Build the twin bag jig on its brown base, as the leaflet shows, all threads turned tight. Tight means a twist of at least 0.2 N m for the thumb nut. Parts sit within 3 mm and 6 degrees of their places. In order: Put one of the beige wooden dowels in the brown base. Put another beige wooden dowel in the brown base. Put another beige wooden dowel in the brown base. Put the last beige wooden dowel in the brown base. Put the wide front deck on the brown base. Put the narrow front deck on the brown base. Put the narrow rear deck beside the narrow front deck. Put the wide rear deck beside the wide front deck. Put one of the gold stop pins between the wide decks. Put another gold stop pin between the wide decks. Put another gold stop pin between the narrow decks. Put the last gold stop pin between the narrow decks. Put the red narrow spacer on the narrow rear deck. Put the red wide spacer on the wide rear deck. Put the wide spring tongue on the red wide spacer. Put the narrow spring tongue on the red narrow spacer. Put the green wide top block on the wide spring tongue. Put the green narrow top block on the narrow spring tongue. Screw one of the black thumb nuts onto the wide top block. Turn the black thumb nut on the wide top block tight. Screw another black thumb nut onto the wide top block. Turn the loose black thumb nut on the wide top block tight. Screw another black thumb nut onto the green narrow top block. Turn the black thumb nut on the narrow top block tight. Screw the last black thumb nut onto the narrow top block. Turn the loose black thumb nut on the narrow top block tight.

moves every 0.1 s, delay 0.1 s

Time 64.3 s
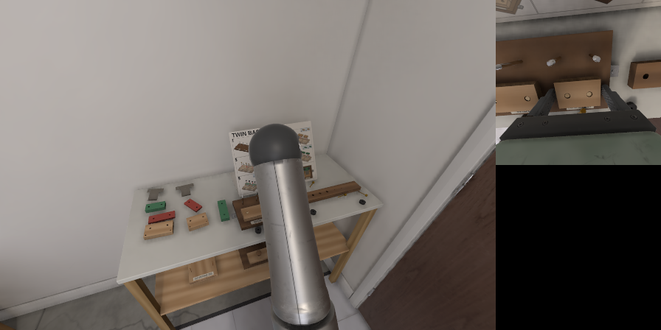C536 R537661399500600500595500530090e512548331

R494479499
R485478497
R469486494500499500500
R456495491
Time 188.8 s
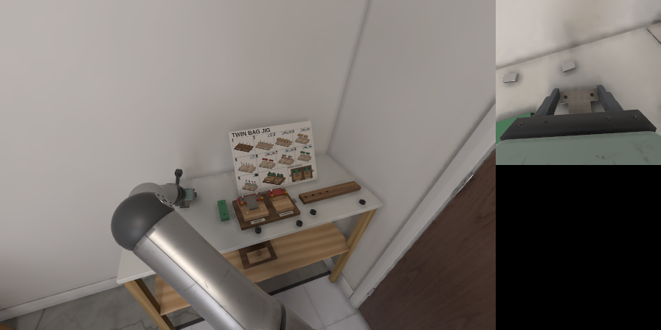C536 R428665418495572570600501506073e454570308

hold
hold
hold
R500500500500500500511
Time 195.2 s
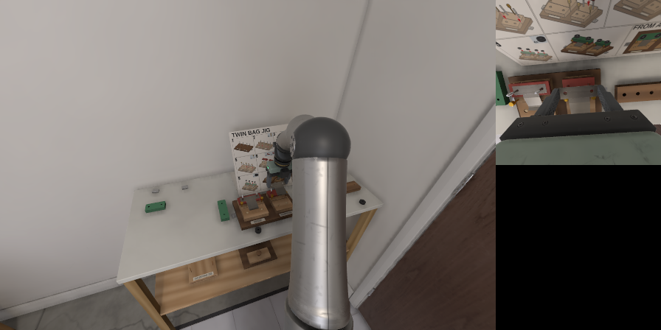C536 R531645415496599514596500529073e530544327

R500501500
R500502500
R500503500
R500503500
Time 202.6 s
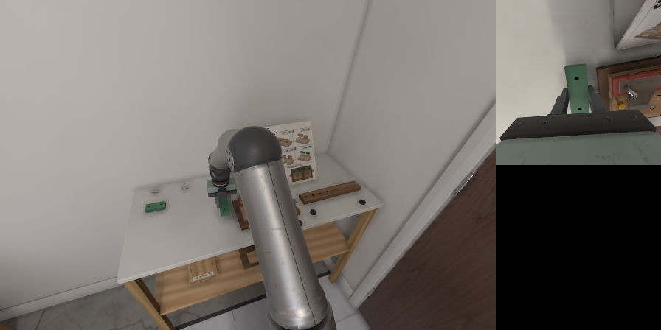C536 R475654397500600501599500515035e503546326

R517468506500526500500
R518478506499528500500
R519487506499529500500
R519494506500529499500
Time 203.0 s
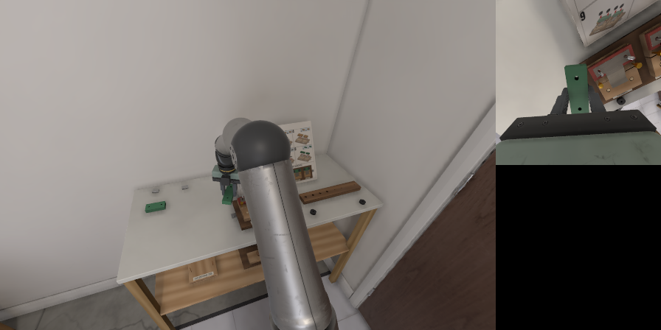C536 R484643400500600500595500467035e504543322

R519497506501529499500
R519499506500529500500
R519500506500529500500
R519500506500529500500
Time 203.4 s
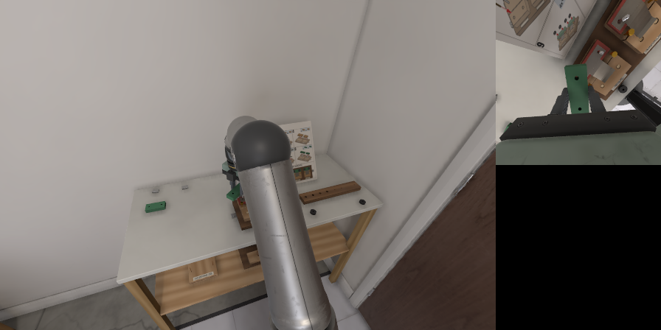C536 R492643402500600500571500429035e504543322

R519500506500528500500
R519501506500528500500
R518501505500527499500
R513502504501520499500
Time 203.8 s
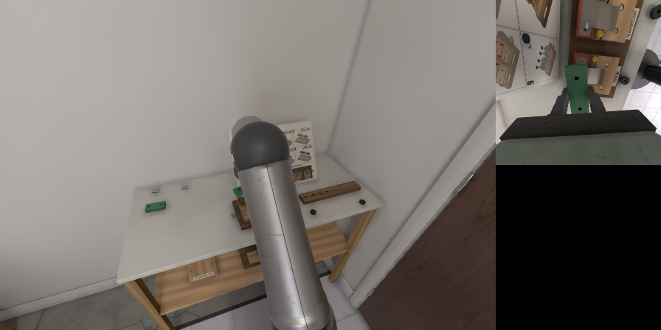C536 R500643404501600500539500408035e504544323

R507503503501511500500
R503502501500505500500
hold
hold
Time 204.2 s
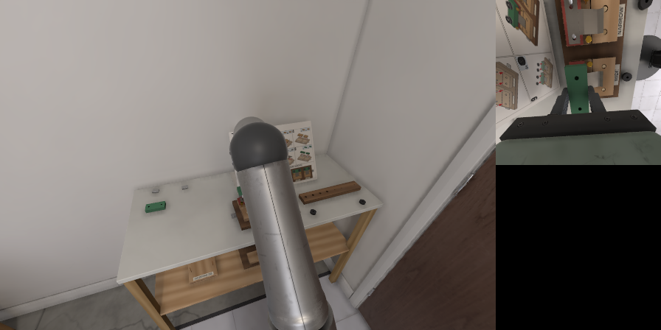C536 R502644405501600500529500404035e503545324

hold
R500501500
R500502500
R500503500
R500505499
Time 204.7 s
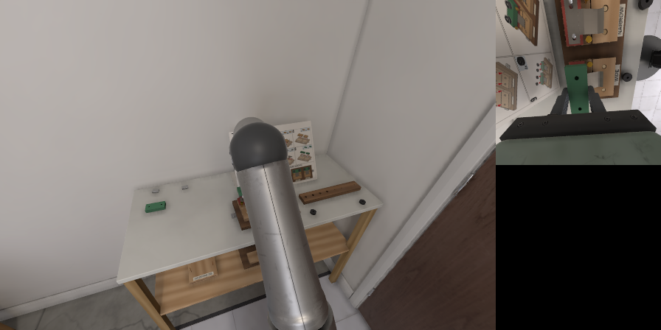C536 R502645405501600500529500404035e503545324

R500506499
R500505499
R500505500
R500505500
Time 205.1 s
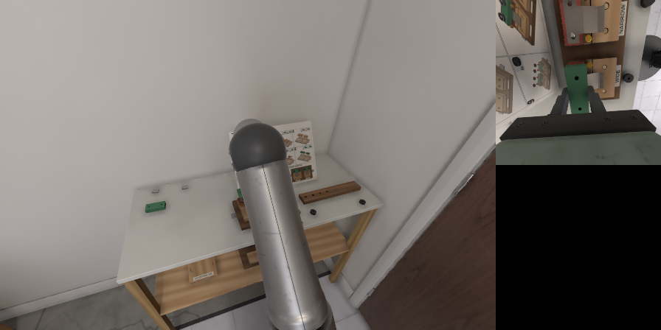C536 R502648405501600500529500404035e503546325

R500505500
R500504500
R500505500
R500505500
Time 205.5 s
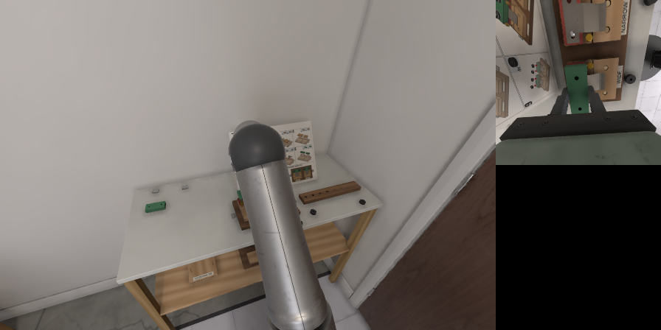C536 R502649405501600500529500404035e503547326

R500505500
R500505500
R500505500
R500505500
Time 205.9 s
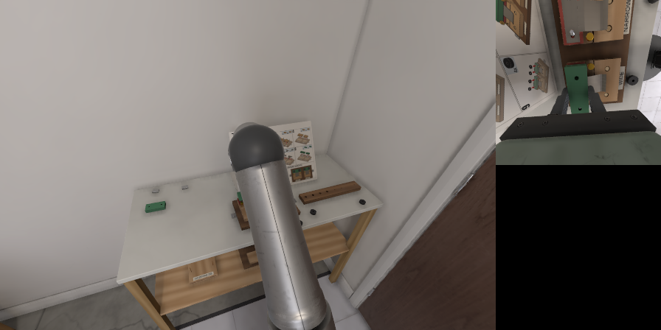C536 R502652405501600500529500404035e503547327

R500506500
R500506500
R500505500
R500504500
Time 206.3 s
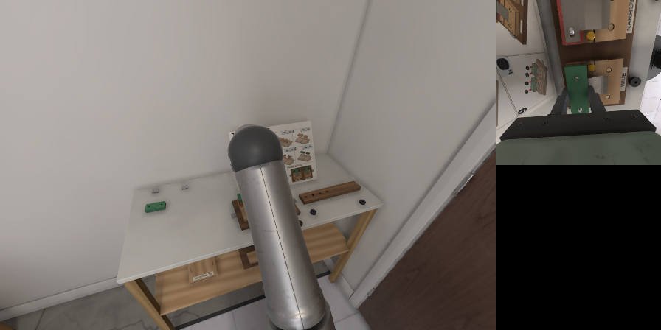C536 R502654405501600500529500404035e502548328

R500504500
R500504500
hold
hold
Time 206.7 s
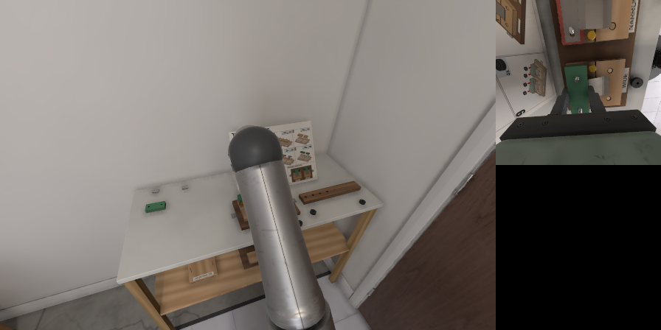C536 R502655405501600501529500404035e502549328

R500500500500500500500
hold
hold
hold
R500500500500500500511
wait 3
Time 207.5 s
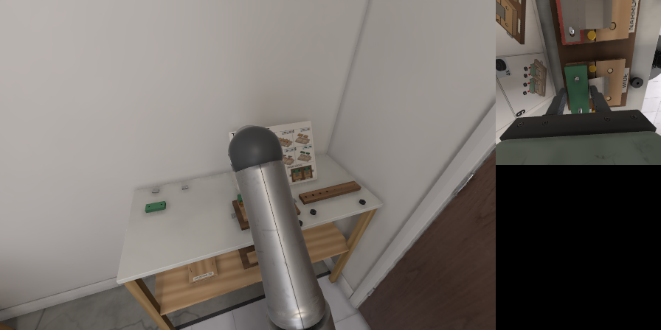C536 R502655405501600501529500404046e502549328

hold
R500495500
R500489500
R495483499500497499500
R488481499500493499500
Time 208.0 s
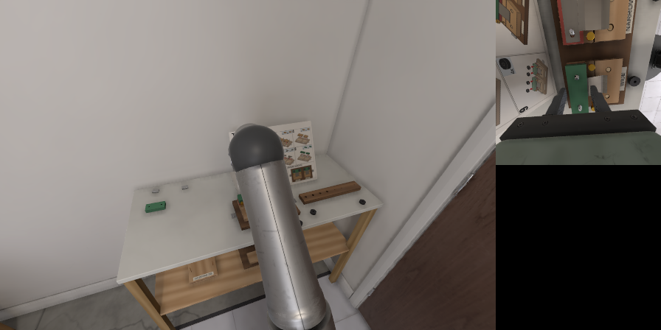C536 R501651405501600501531500405046e502547326

R474488497500484500500
R460498496500475500500
R451504495500470499500
R448506495500469500500
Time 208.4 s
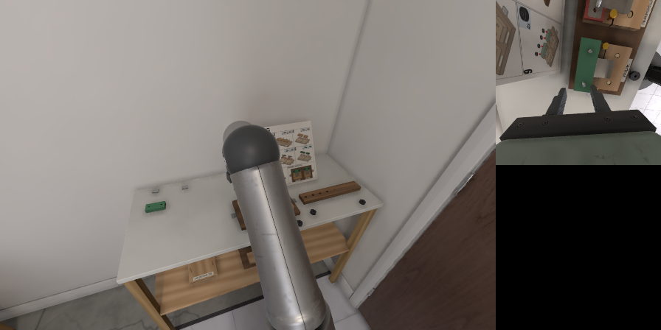C536 R482649403502600501566500425046e499547324

R447506495501469500500
R447506495501470499540
R447505496501472499540
R447506496501474500539
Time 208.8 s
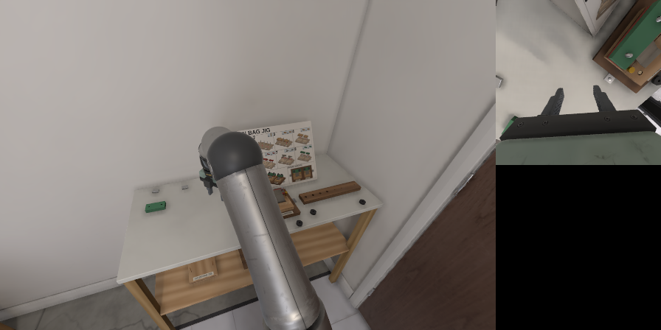C536 R458651401502600503592500462096e491551325

R447506496502475500500
R446506496503476500500
R446506497503478500500
R447506498503480500500
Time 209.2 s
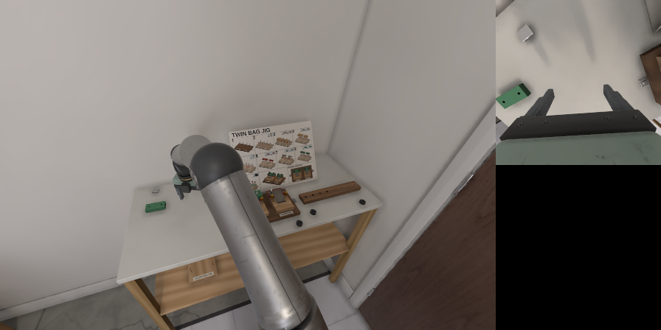C536 R437654400501600507600500493097e482558327

R447506499503482500500
R446505500503484501500
R446505503503487501500
R447505505503490501500
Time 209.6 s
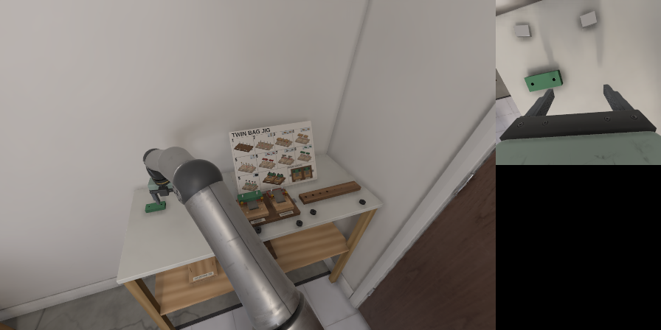C536 R413656400498599511598500518097e471571329

R455505504503493501500
R468504504502496501500
R483502503
R494501501
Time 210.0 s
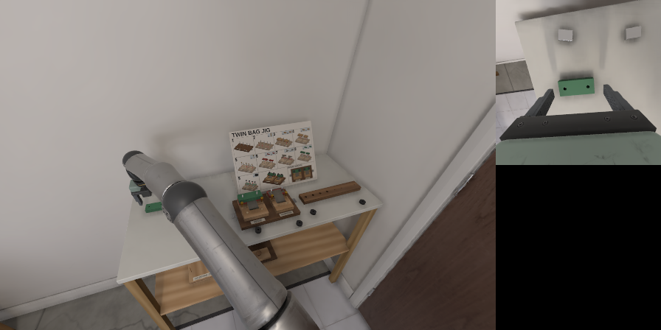C536 R398658402497599513597500525097e463585330

R499499500
hold
hold
R501504500
R501510499
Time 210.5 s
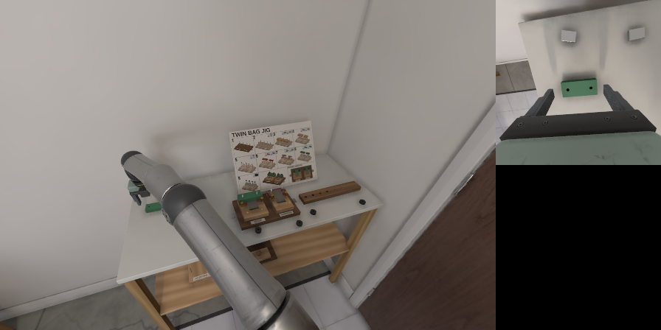C536 R398658402496599513597500525097e463586331

R500515499
R500518500
R501516500
R500510500
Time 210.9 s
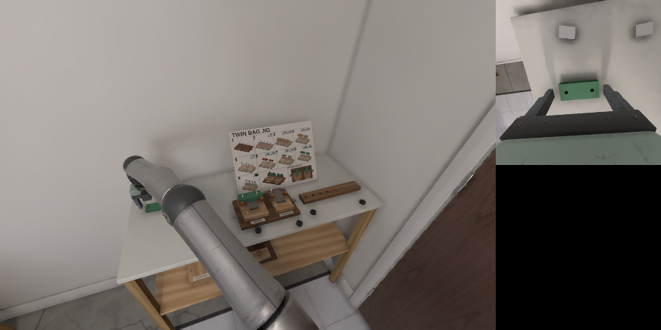C536 R398665402496599513597500525097e462587331

R500504500
hold
hold
R500500500501500500472
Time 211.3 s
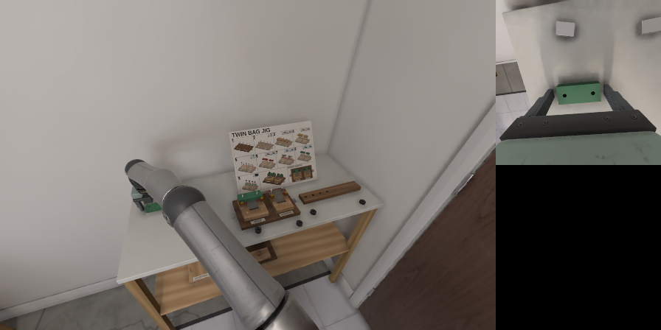C536 R398666402496599513597500525097e462588331

hold
hold
hold
hold
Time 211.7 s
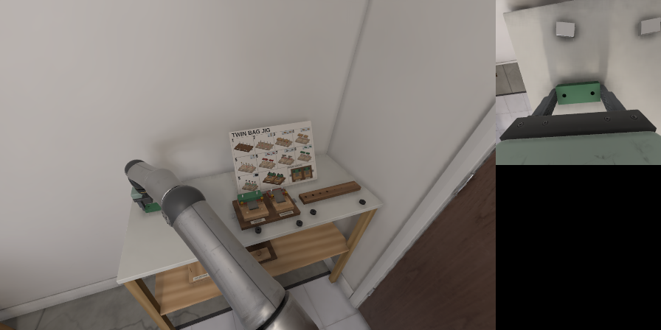C536 R398666402496599514597500525079e462587331

hold
R501491500
R504481500
R511470501
R519462503
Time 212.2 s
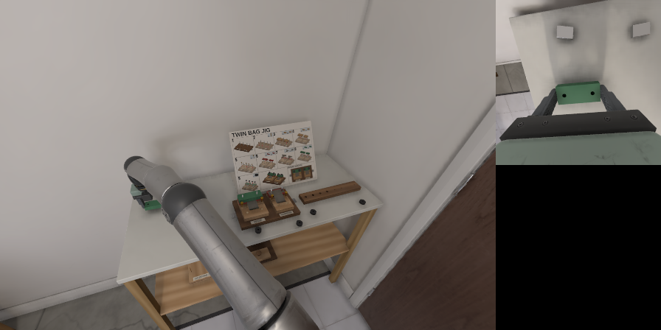C536 R400659402496599514597500525079e464582330

R530463503499499500500
R539470504
R546478505
R549485505
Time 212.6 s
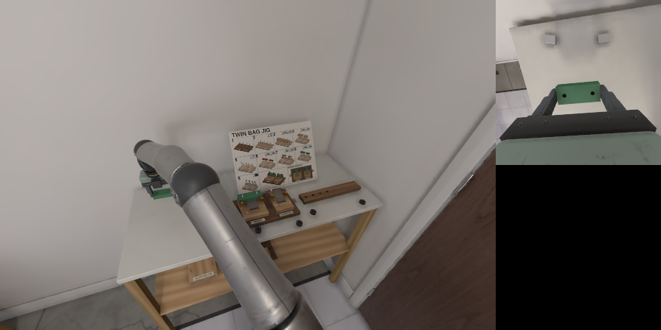C536 R420644404496599514597500526079e475565328

R550492505
R551495505
R551498505500499500500
R551499505
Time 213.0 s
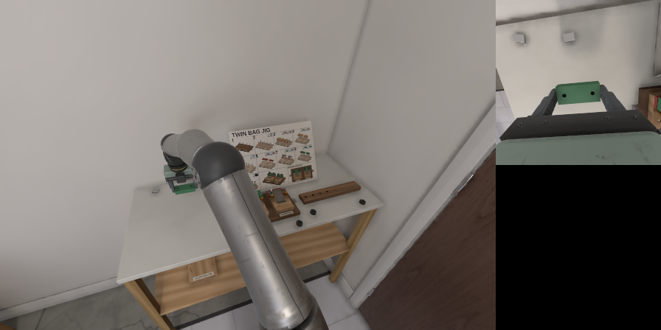C536 R443643406495599514596501527079e488553326

R551500505
R551500506
R552500506
R552499505
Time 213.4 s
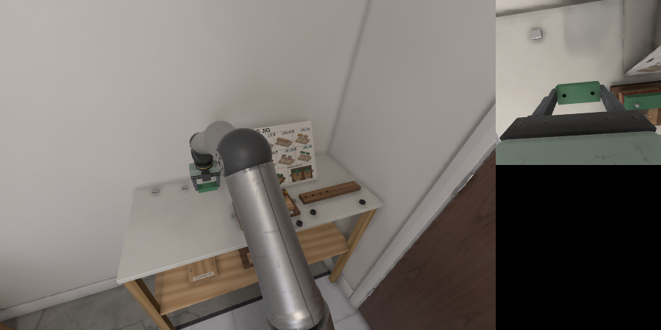C536 R463643408496599514596501527079e500547325

R551499505
R551500506500499499500
R552501506
R552500505
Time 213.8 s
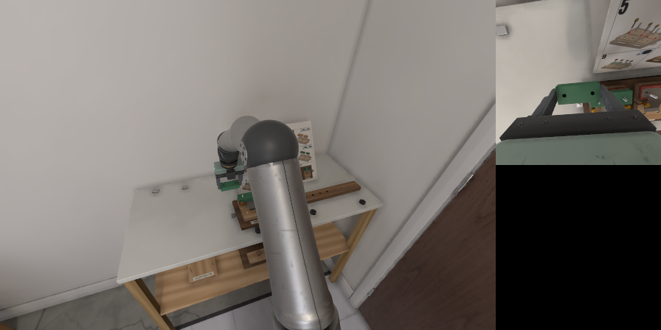C536 R489643411496599514596500528079e511544325

R551499505
R551500505500500500500
R551500506
R552500506
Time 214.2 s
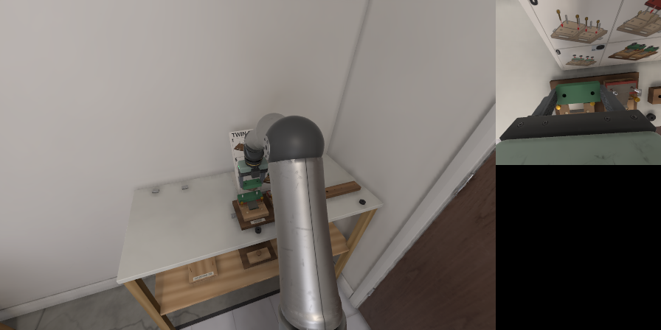C536 R512642413496599514596500528079e521542325

R551500505500499500500
R547501505
R535502504
R521503502
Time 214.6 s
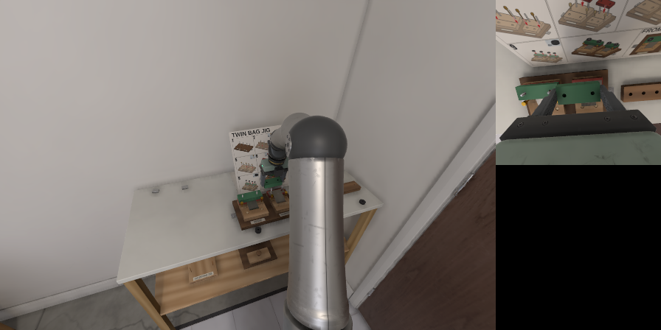C536 R529643415495599514596500529079e529543326

R509503501
hold
R500500500
hold
hold
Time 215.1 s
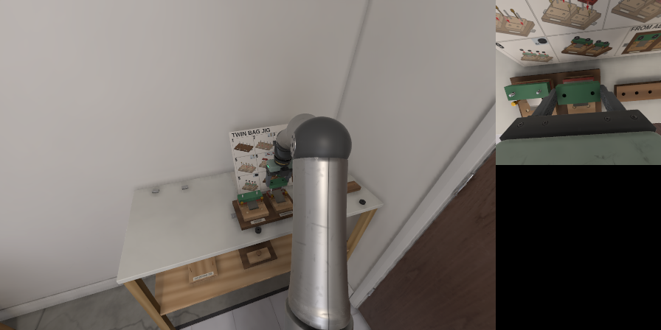C536 R531644415496599514596500529079e530544327

R500501500
R500503500
R500504500
R500505499
R500505499
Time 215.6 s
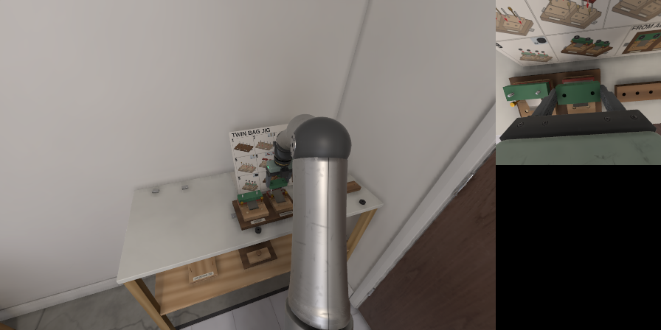C536 R531645415496599514596500529079e530544327

R500505500
R500505501
R500505501
R500505500
